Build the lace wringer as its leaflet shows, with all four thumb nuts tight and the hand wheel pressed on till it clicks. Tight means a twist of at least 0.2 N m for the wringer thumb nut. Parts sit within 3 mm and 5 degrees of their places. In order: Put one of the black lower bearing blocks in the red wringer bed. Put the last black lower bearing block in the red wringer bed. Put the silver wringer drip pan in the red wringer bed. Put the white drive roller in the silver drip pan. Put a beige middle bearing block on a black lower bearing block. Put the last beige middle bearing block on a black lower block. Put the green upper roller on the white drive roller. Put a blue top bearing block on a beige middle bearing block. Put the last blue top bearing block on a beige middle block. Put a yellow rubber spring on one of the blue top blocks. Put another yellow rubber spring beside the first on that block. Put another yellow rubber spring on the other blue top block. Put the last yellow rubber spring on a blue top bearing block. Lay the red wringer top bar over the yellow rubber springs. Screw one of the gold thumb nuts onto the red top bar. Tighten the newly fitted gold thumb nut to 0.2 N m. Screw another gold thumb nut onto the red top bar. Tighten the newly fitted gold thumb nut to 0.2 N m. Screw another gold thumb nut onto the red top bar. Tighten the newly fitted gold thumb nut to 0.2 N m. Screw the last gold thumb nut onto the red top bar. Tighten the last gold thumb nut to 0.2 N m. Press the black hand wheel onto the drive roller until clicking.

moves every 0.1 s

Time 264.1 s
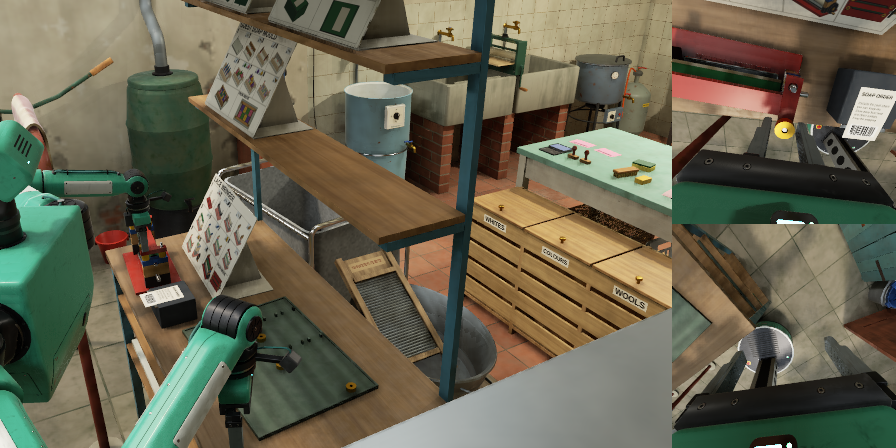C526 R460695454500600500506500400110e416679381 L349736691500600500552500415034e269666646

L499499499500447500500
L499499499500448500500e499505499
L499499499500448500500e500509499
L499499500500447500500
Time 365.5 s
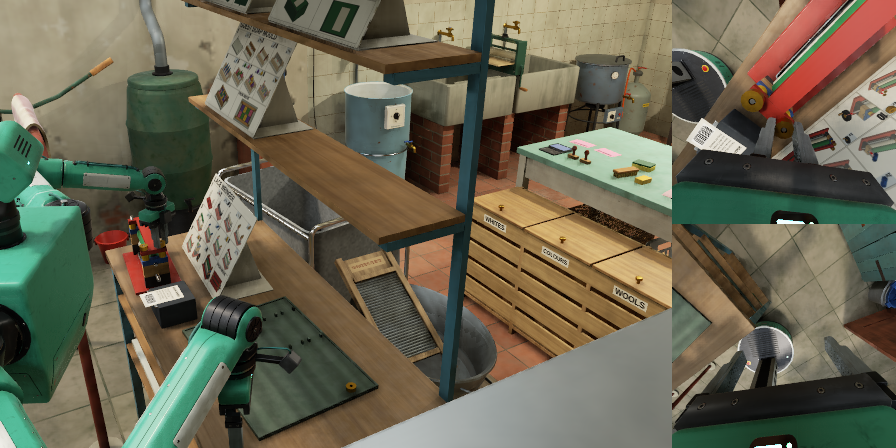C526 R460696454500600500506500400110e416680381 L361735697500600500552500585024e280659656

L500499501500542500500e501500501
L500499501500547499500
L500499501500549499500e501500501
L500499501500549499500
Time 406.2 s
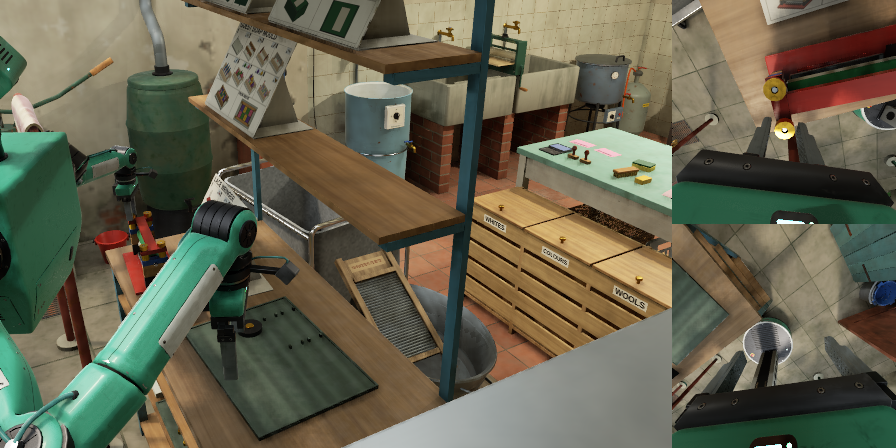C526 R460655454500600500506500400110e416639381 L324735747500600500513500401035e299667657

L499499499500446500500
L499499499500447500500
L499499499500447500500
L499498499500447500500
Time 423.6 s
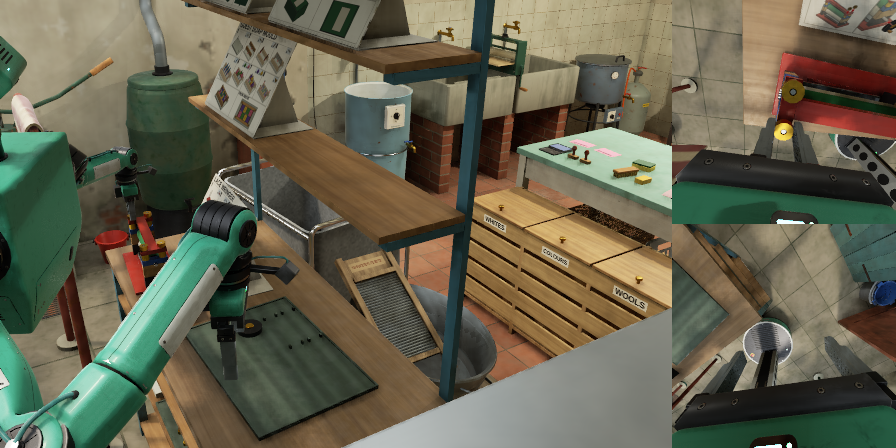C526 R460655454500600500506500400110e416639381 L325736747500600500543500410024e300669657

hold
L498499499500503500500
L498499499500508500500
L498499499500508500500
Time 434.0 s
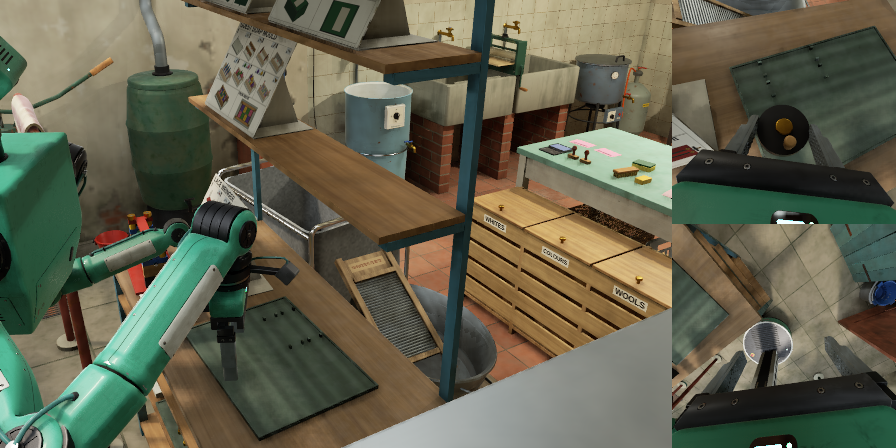C526 R460655454500600500506500400110e416639381 L423739639557582500499500400069e308714601

L474492510501513514500
L473492511501512514500
L472492512502512514500
L473491512503512514500
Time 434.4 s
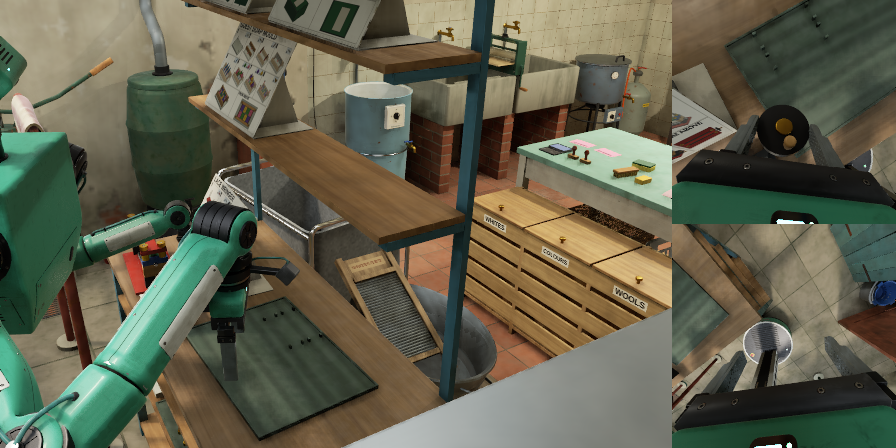C526 R460656454500600500506500400110e416639381 L412735644538592493480500402069e305707618

L473491512503512513500
L473491512504513513500e496482529
L473491512505513513500
L474490512505512513500
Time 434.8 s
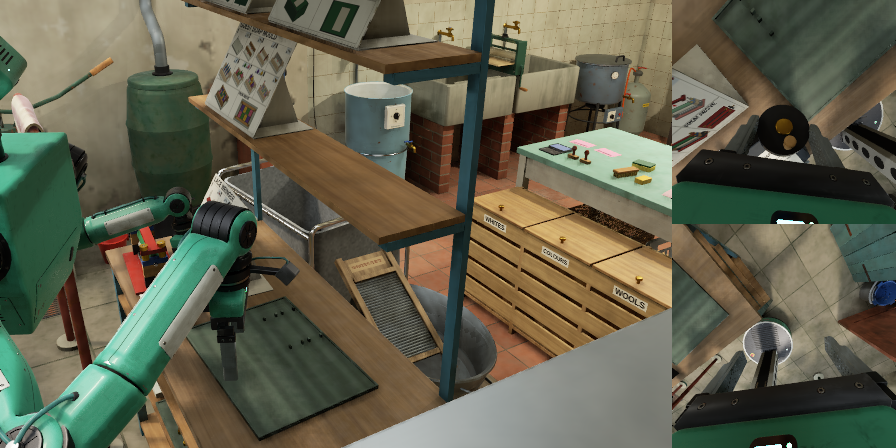C526 R460656454500600500506500400110e416639381 L400732649517598493462500408069e302698631

L474490513506512513500e494473529
L473489513507512512500e490463535
L473489513507512511500e490464531
L474490513507512511500e494478518
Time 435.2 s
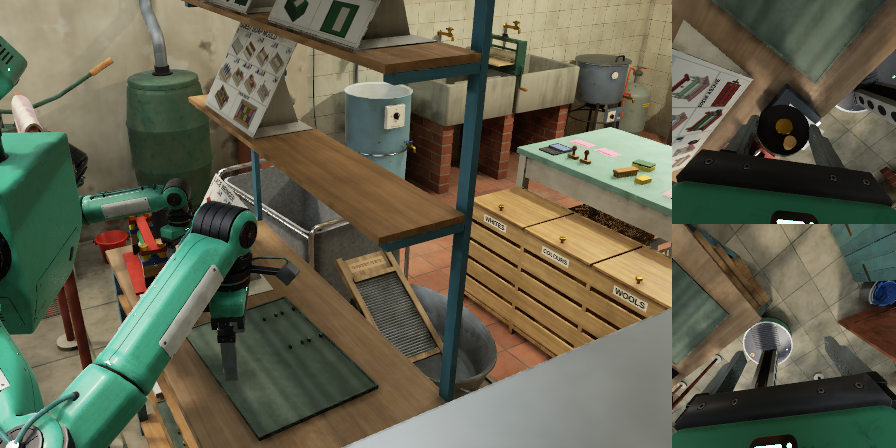C526 R460656454500600500506500400110e416639381 L389727655498600502445501416069e297684644

L474489513508512511500e495483511
L475489513509512511500
L475490513509512511500
L475490514510512510500
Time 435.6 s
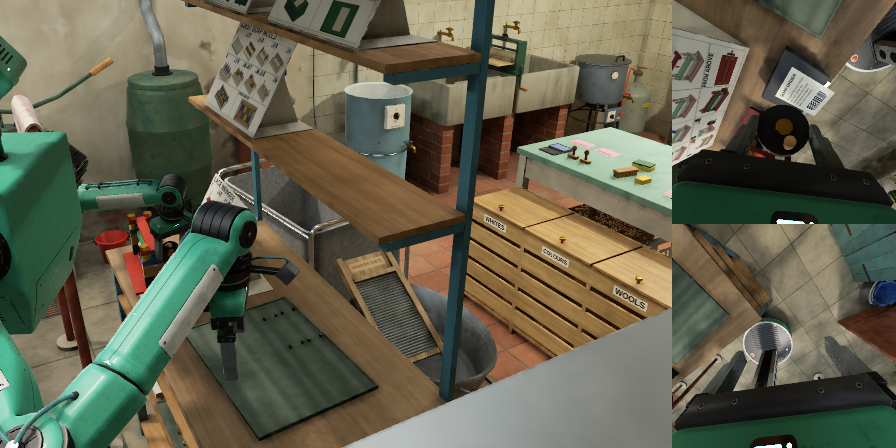C526 R460656454500600500506500400110e416639381 L378723661483597517431500428069e294675649

L475491515510512509500
L476497514510512509500
L479512514511511508500
L483528515511511507500
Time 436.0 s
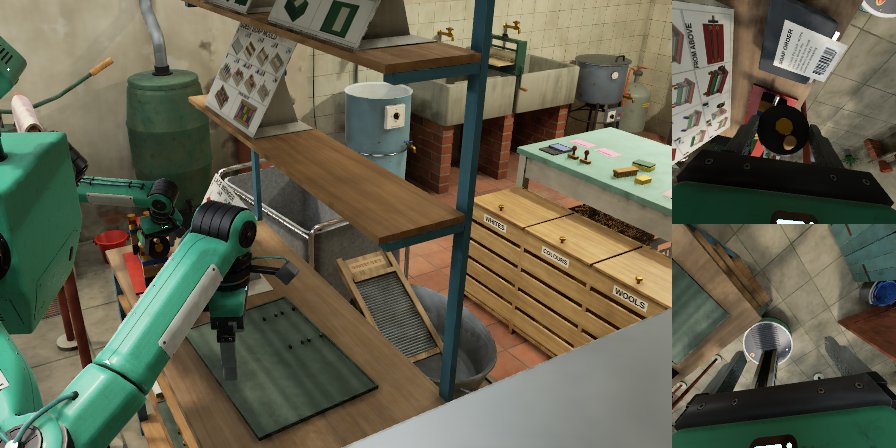C526 R460655454500600500506500400110e416639381 L368724667475590536419500442069e289665652

L488541514509510506500
L493547512507508504500
L494547511507507503500
L495543509506506502500
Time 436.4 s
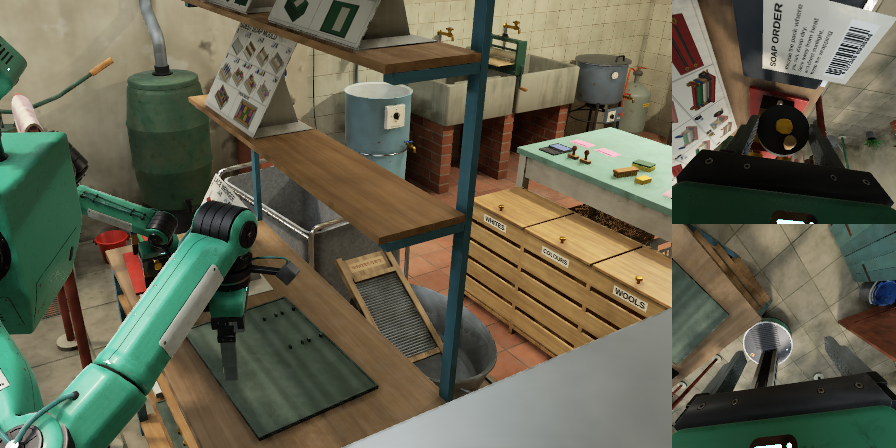C526 R460656454500600500506500400110e416639381 L364744674473582550412500453069e292665654

L496533506504505502500
L497522504503503501500
L498510502502502500500
hold
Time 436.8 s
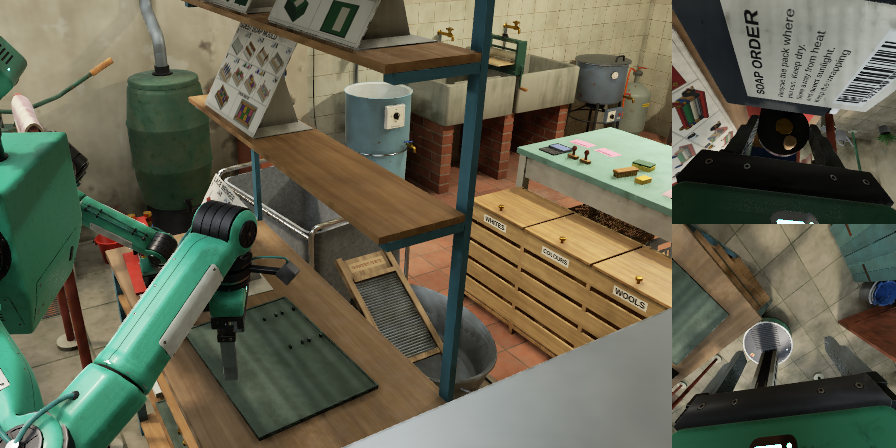C526 R460655454500600500506500400110e416639381 L363755676474579556409500458069e295668654

hold
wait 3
L500499499
L500499498
hold
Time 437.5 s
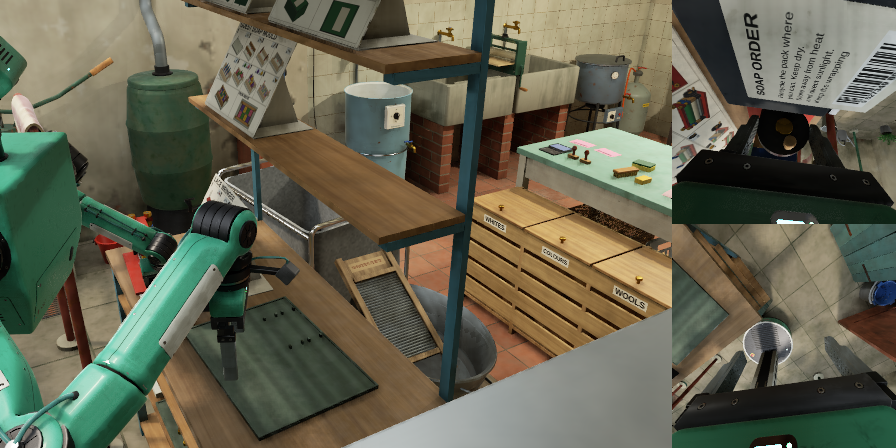C526 R460656454500600500506500400110e416639381 L363755676474579556409500458069e295668654

hold
hold
L498505503
L498512506
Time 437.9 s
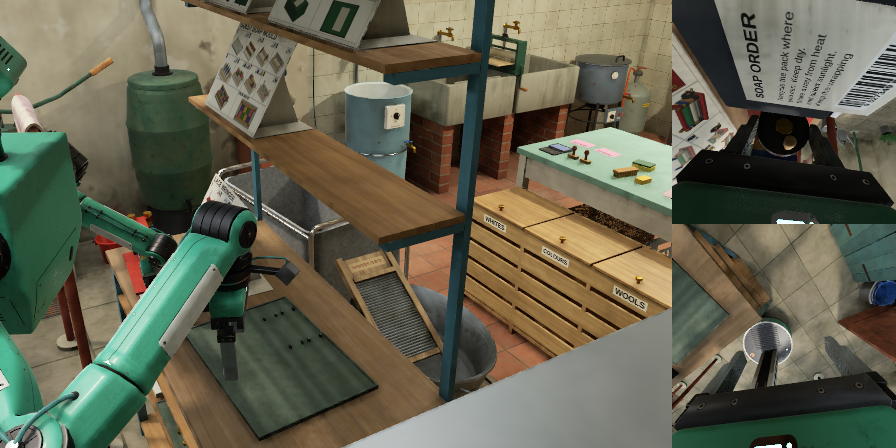C526 R460656454500600500506500400110e416639381 L363757677474579556409500458069e295669654

L498515508
L498514509
L497509508
L496503506
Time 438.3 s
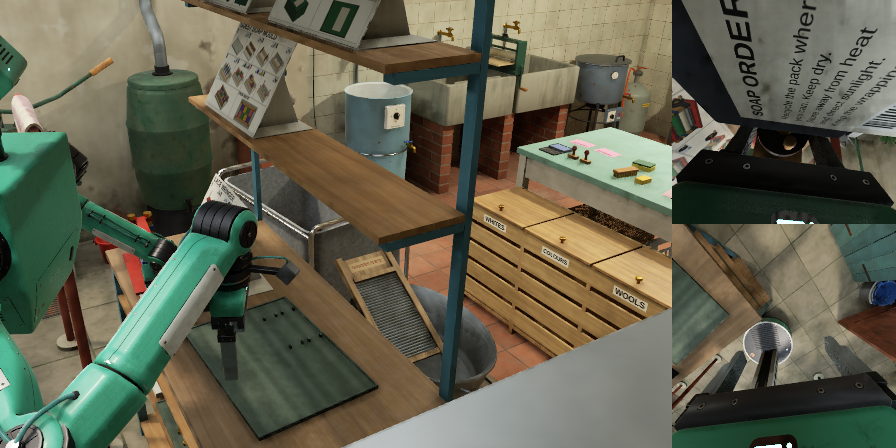C526 R460656454500600500506500400110e416639381 L362762681474579556409500458069e296671653

L497499503
hold
L499499500
L499499500
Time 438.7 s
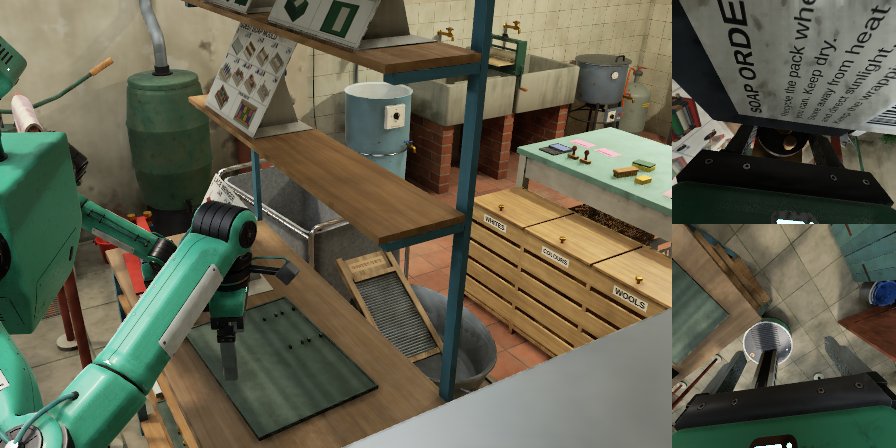C526 R460656454500600500506500400110e416639381 L362762681475579556409500458069e296670654

hold
hold
hold
L498499502
L497499504
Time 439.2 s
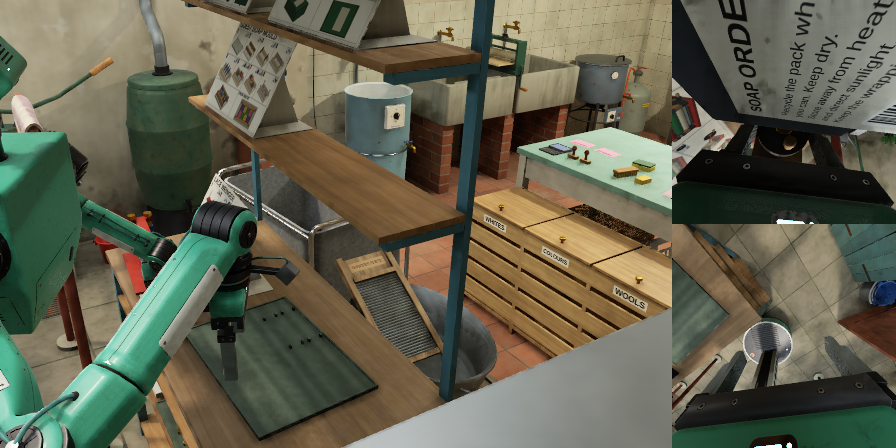C526 R460656454500600500506500400110e416639381 L362762682475579556409500458069e296670654

L496499506
L496499505
L496499507
L496499506501499501500
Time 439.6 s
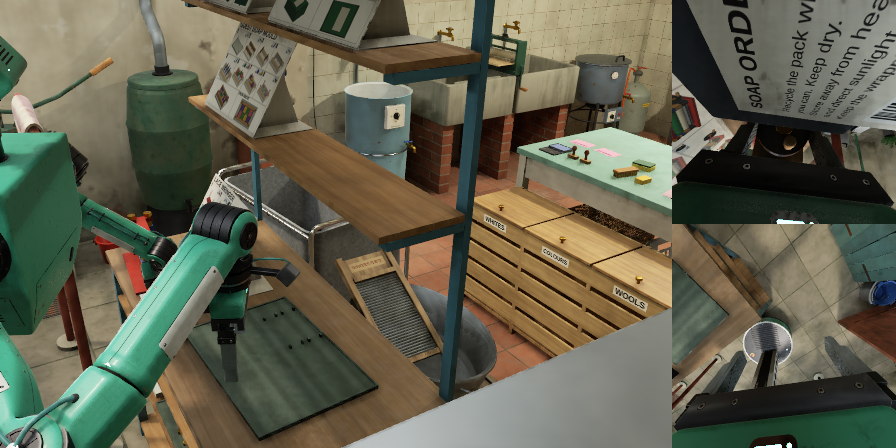C526 R460656453500600500506500400110e416639381 L362762682475580555409500458069e296669654

hold
L496500506
hold
hold
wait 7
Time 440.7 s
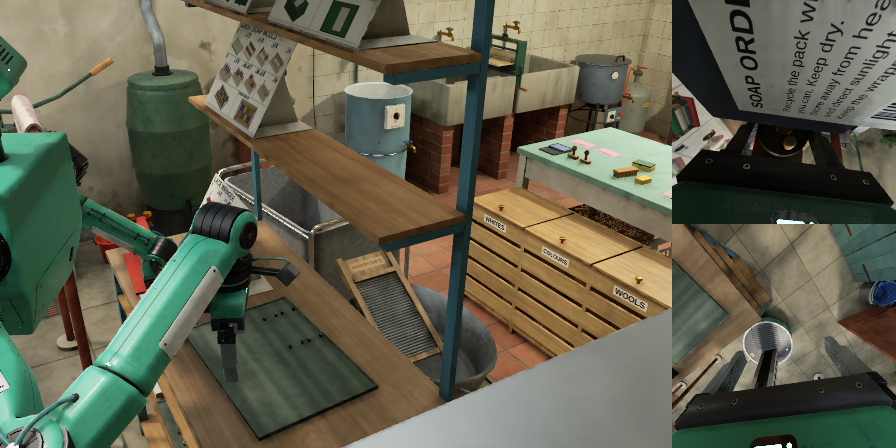C526 R460656454500600500506500400110e416639381 L362762682475580555409500458069e296669654

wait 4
L496500505
L497500505
L497500504
L496499503
L497499503
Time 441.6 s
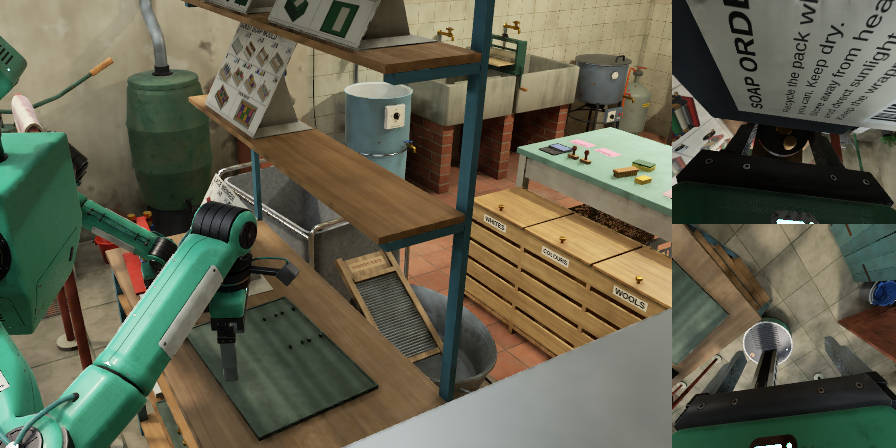C526 R460656454500600500506500400110e416639381 L362762682474579555409500458069e296670654

hold
L498498503
L499499503
hold
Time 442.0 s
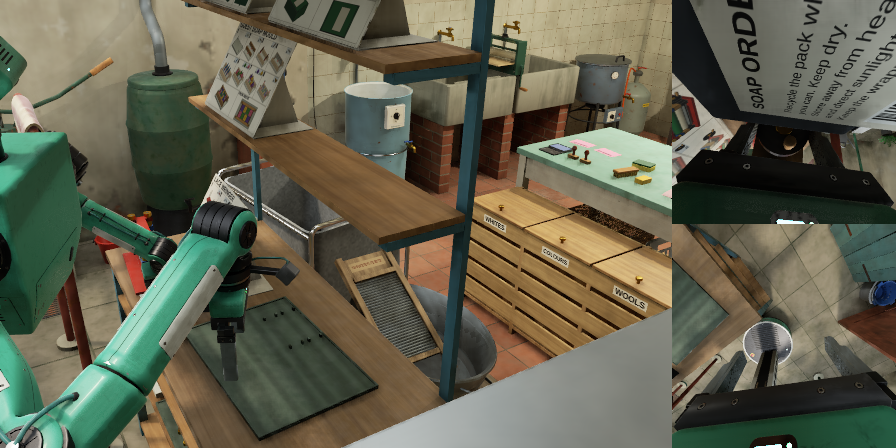C526 R460656454500600500506500400110e416639381 L362762682474579555409500458069e296670654

L498500503
hold
L497501503
L497501502
L496501502
L495501501
hold
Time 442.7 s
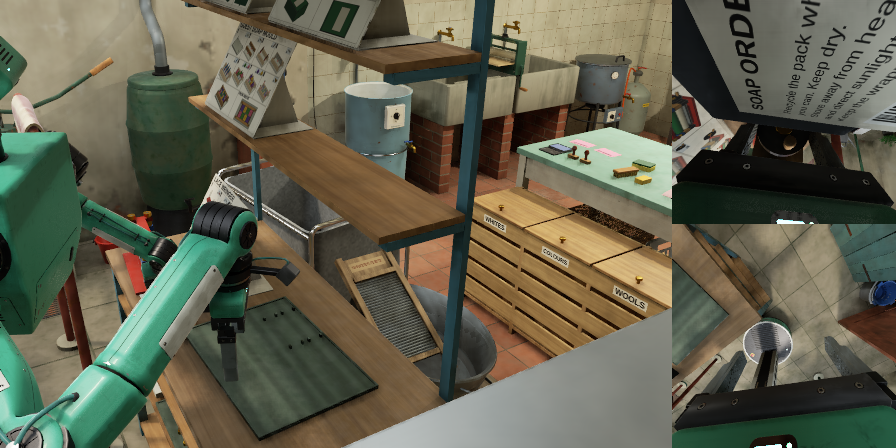C526 R460656454500600500506500400110e416639381 L362762682475579556409500458069e296670654

L494501501
L494500501
L494499501
hold
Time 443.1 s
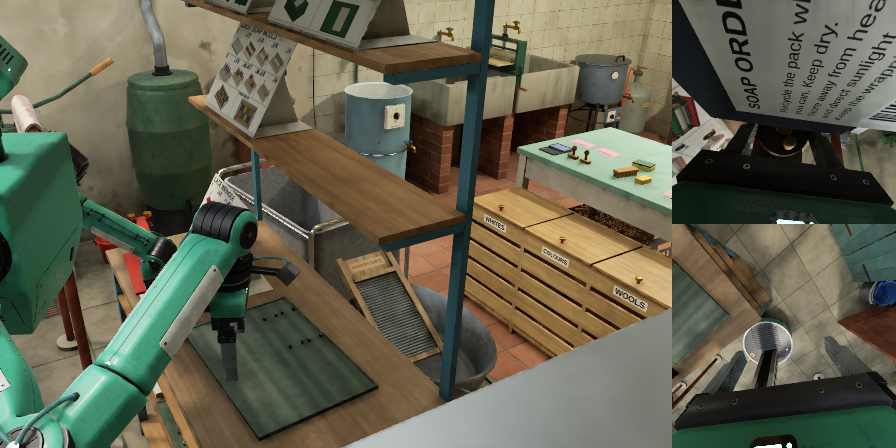C526 R460656454500600500506500400110e416639381 L361762682475579555409500459069e295669654

L496498502
L496497502
L497497503
L498497503
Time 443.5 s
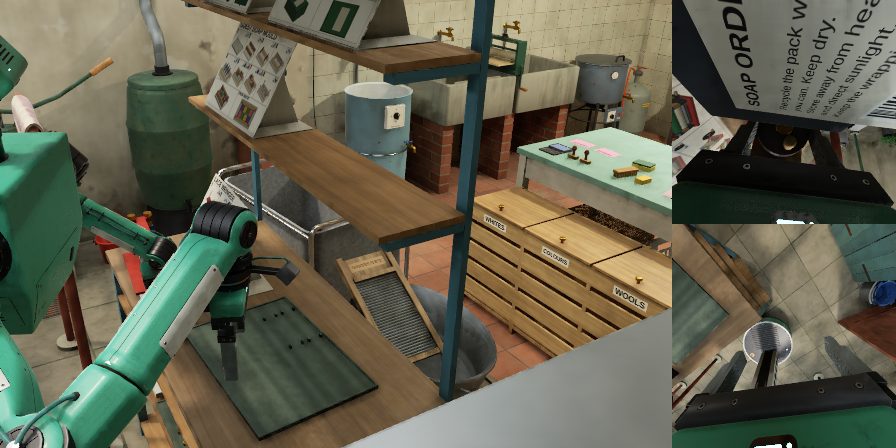C526 R460656454500600500506500400110e416639381 L361761682475580555409500458069e295669654

L500498503
L500499504
L500499504
L501500504
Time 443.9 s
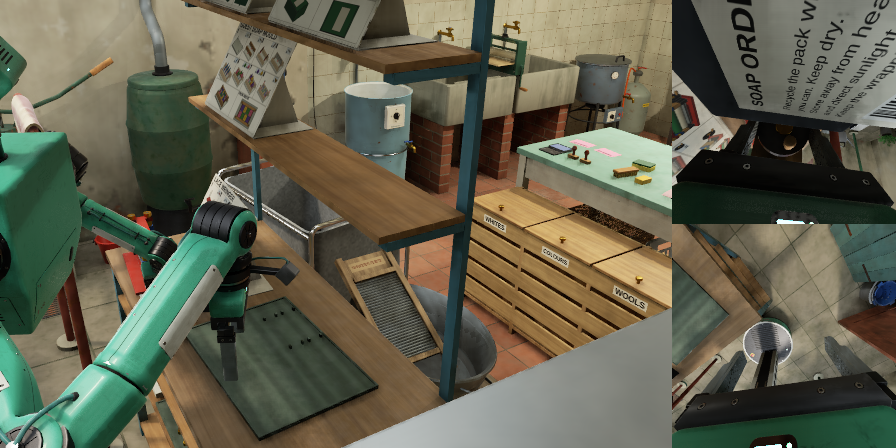C526 R460656454500600500506500400110e416639381 L362761682474579555409499458069e296669654

L502501505
L501501504
L500502503
L499503503
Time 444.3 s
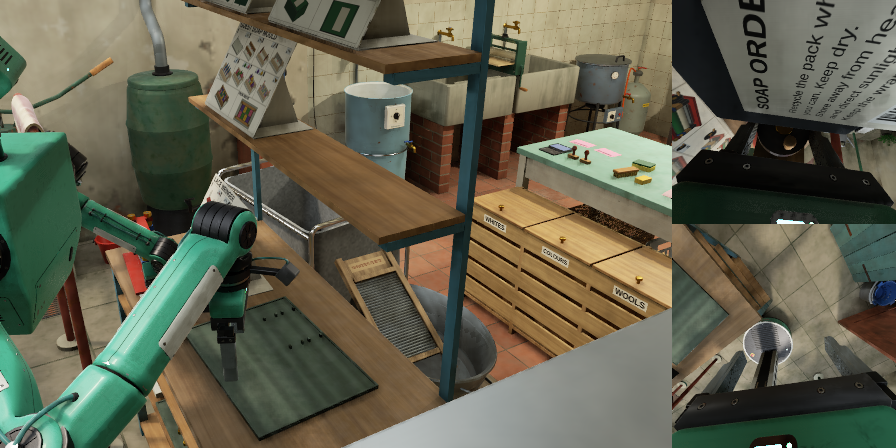C526 R460656454500600500506500400110e416639381 L363762682474579555409500458069e297670654

L497503502
L495502502
L494502501
L493503501
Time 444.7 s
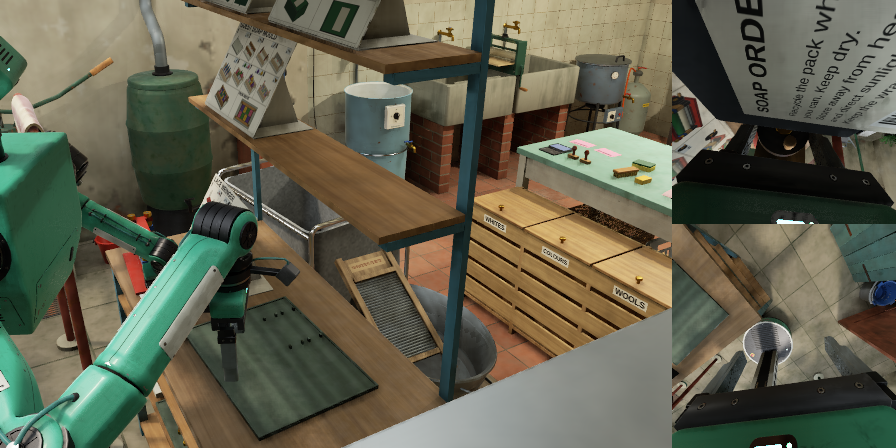C526 R460656454500600500506500400110e416639381 L363762682475579556409500458069e297670654

L492503500
L492501500
hold
L494500502
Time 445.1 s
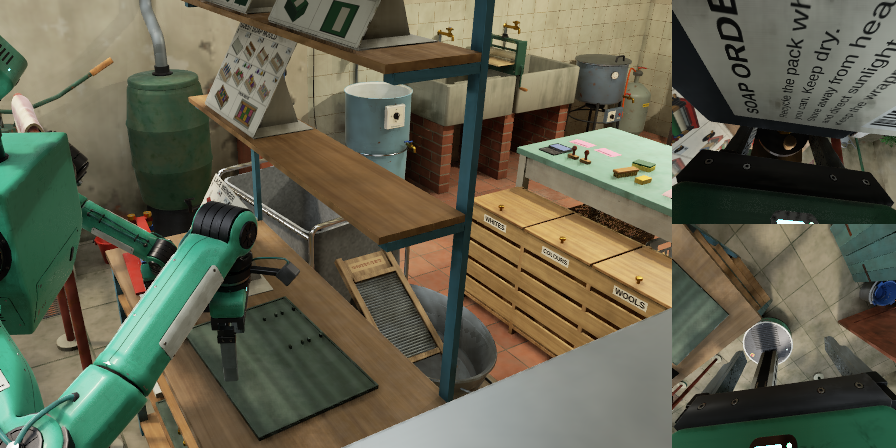C526 R460656454500600500506500400110e416639381 L362763682475579556409500458069e296670654

L494498502
L494498501
L494497501
hold
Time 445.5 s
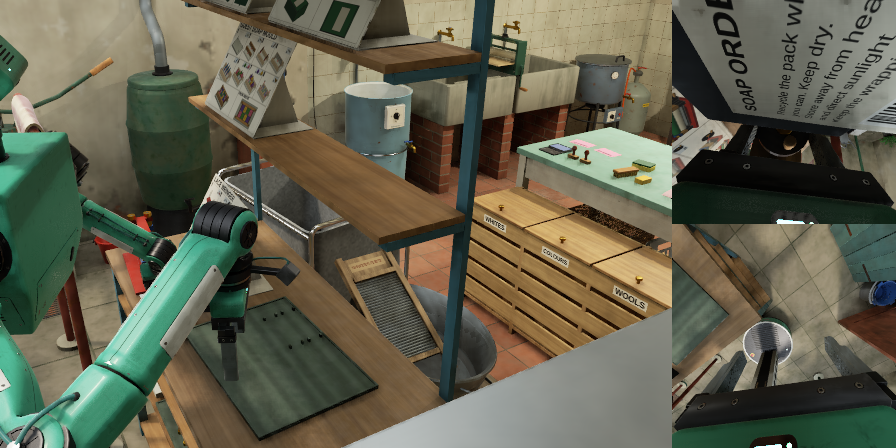C526 R460656454500600500506500400110e416639381 L361762681475579555409500458069e295669654

L495497502
L497497502
L498497503
L498497503
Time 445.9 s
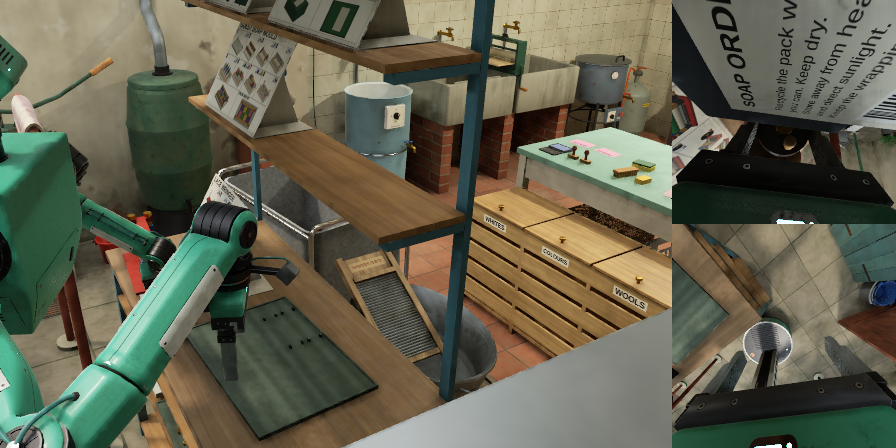C526 R460656454500600500506500400110e416639381 L361762681474579555409500458069e295669654

L499496503
L500497504
L500497504
L500498504
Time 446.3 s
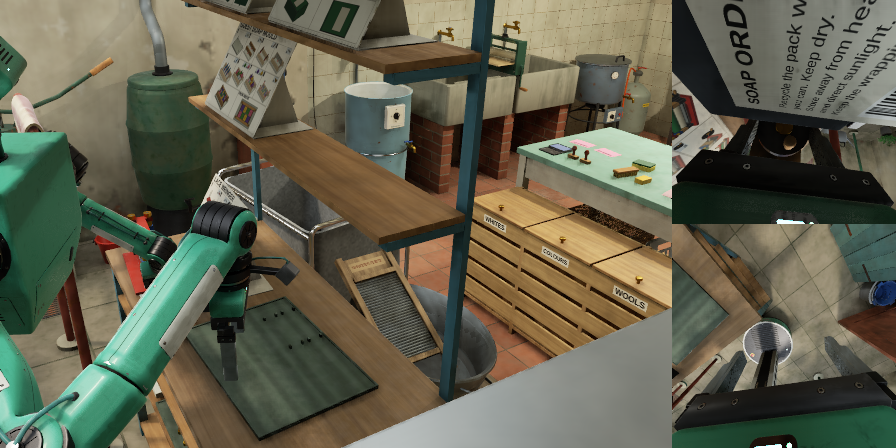C526 R460656454500600500506500400110e416639381 L361761682474580555409499458069e296669654

hold
L502497504
L502498505
L501500504
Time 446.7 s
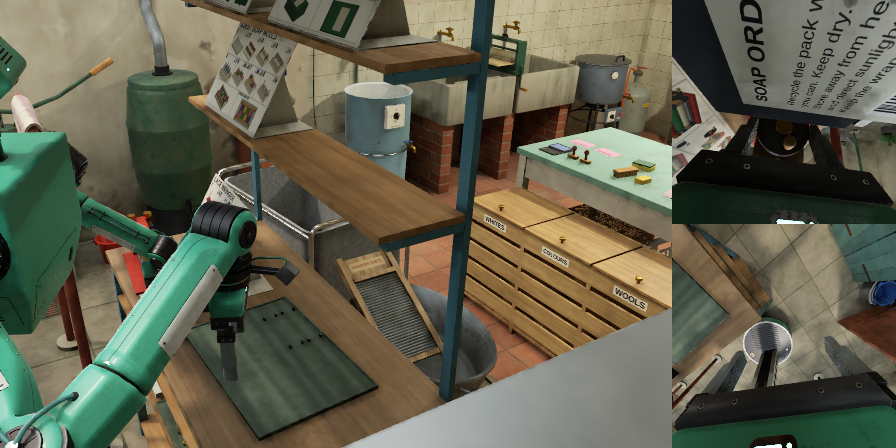C526 R460656454500600500506500400110e416639381 L362761683474579555409500458069e296669654

L499499501
hold
L498499501501500500500
L498498502502500501500
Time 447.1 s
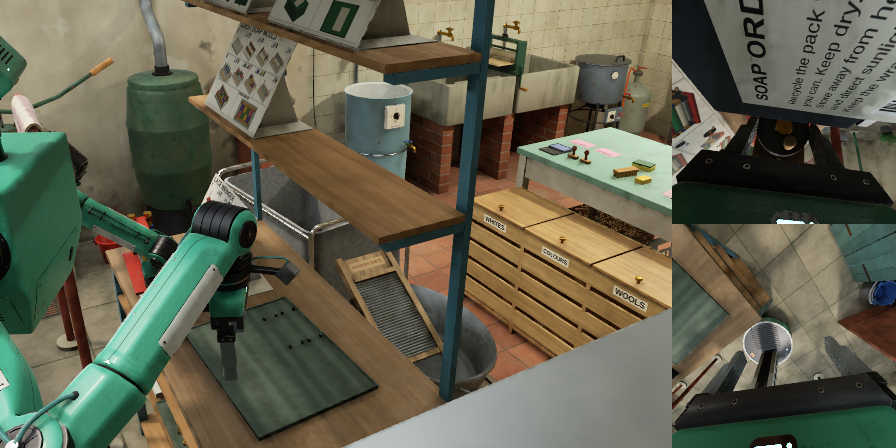C526 R460656454500600500506500400110e416639381 L362761683474578556409500458069e296669655

L498498501
L498498502501499501500
L498498502502499501500
L498499502
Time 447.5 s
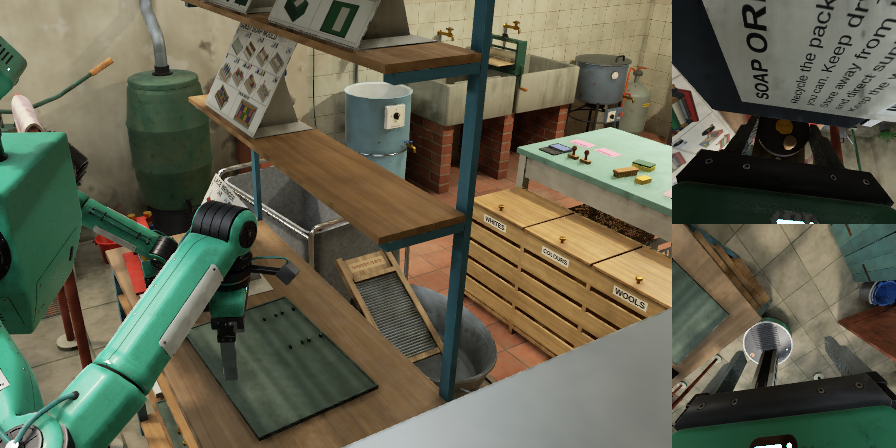C526 R460656454500600500506500400110e416639381 L361761684472577557410499457069e297669655

hold
L498498501501500501500
L498498501502500501500
L498499501
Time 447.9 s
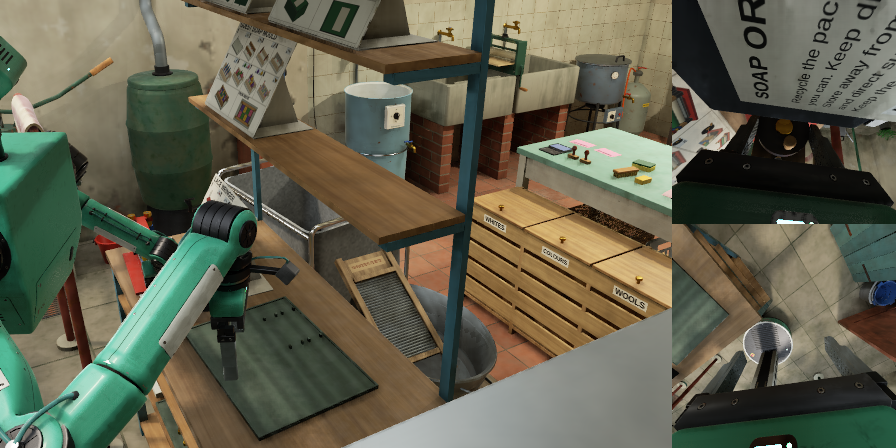C526 R460656454500600500506500400110e416639381 L361761685471576558410499457069e297669655

L497499501502499500500
L497498502
L498498502501500501500
L498499502
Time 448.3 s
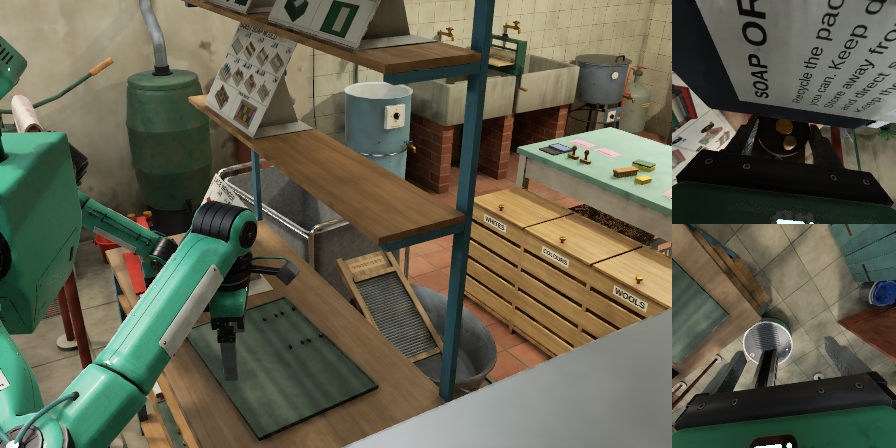C526 R460656454500600500506500400110e416639381 L361761685471576558410499456069e297669655

L497499502
L497498503
hold
L497499503502500500500
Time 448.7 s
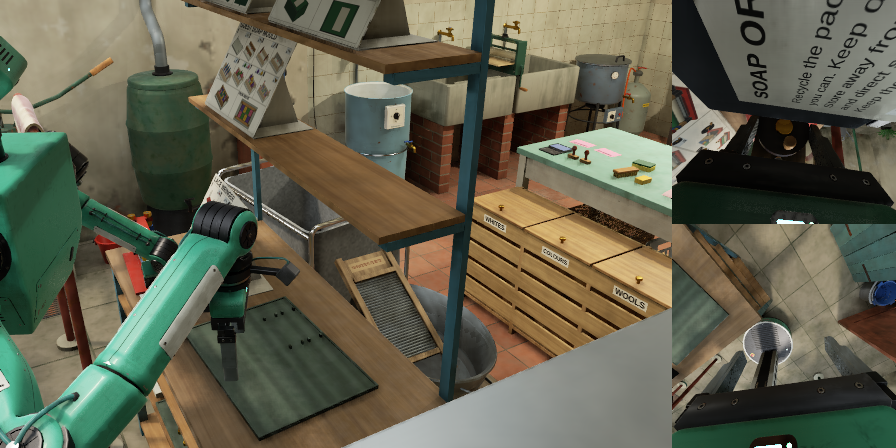C526 R460656454500600500506500400110e416639381 L361761685471576558410499457069e297669655

hold
L499499500500500500500
hold
hold
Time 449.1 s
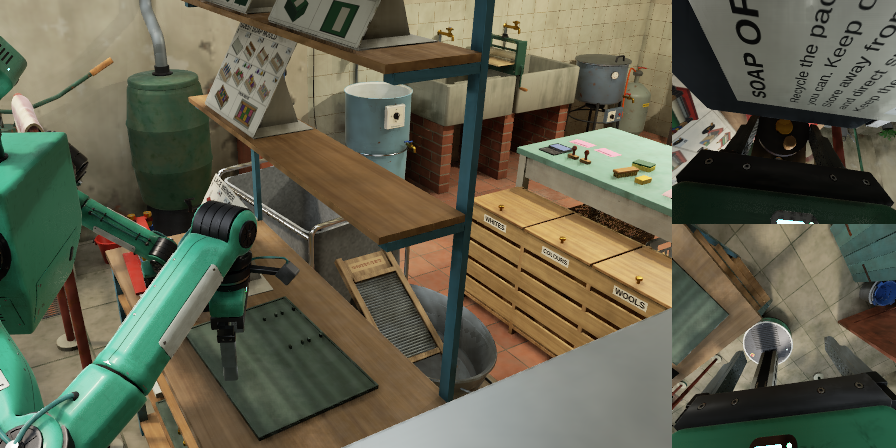C526 R460655454500600500506500400110e416639381 L361761685472576558409499458069e297669655

hold
hold
L499499499
hold
hold
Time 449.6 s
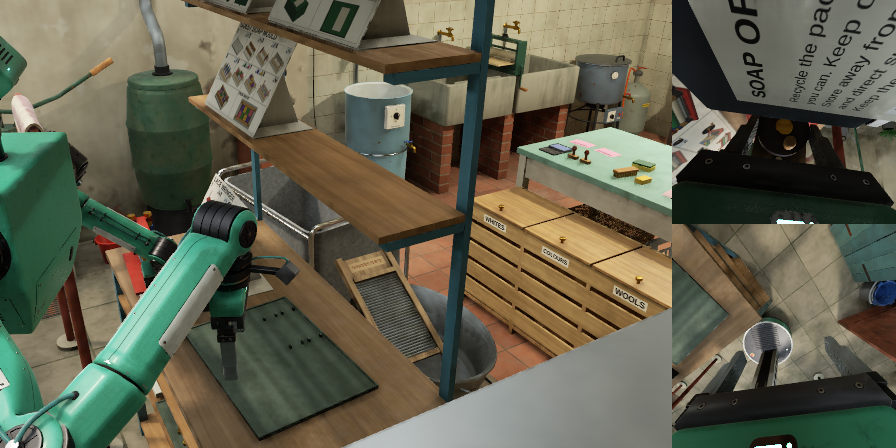C526 R460655454500600500506500400110e416639381 L361761685472576558409499458069e297669655

L499499499501499500520
hold
hold
hold
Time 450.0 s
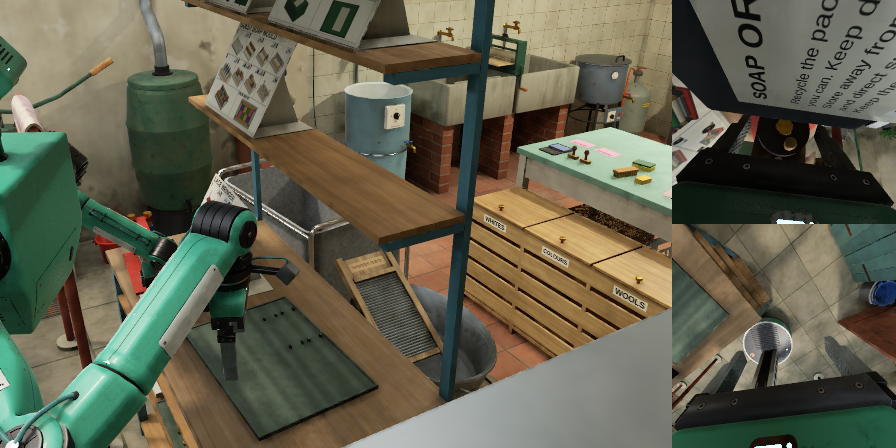C526 R460656454500600500506500400110e416639381 L361761685472576559410500457089e297669655

L501495496
L503486490
L505476484499500499500
L507469479498500498500
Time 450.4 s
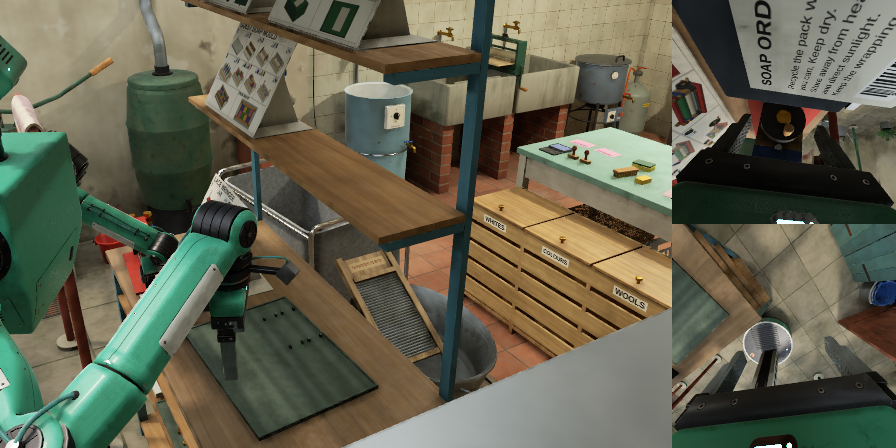C526 R460656454500600500506500400110e416639381 L363753680473577558410500457089e296667655

L507465475495500497500
L505463472491500496500
L504463470488500495500e481491492
L503464470486500494500e475506478
